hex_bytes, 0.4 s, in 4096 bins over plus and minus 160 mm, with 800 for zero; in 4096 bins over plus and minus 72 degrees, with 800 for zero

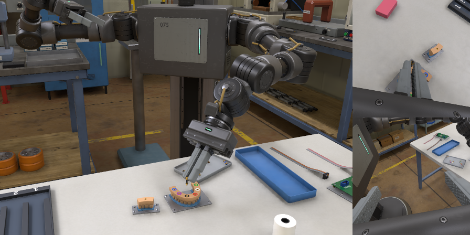R -271 140 1212, 89 42 -18, -15 -10 -98, 110. L 33 406 679, -48 68 -55, -76 -1 65, 5. Camera 480, 0 37 93, 100 0 0

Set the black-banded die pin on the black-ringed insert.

80080080080080080000078A7F786A800800800F60
